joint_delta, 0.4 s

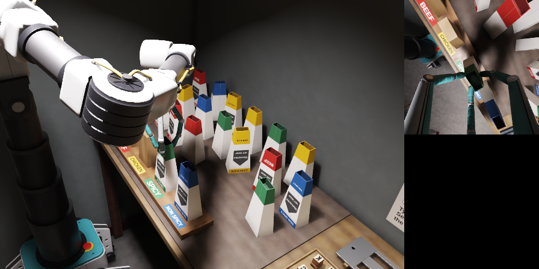R joints 44 76 -61 125 -110 82 -73, 336 -294 981, 3 -1 -100, 51 -86 2, 39, tips 0 -25 199, 25 15 200, -21 11 199. Torso joints 519. Base. Camera -37 -1039 1616, 46 67 -58, 84 -55 3

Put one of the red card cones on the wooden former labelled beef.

R553504544521567573516528t500485501i510505500m486509501 B500500500
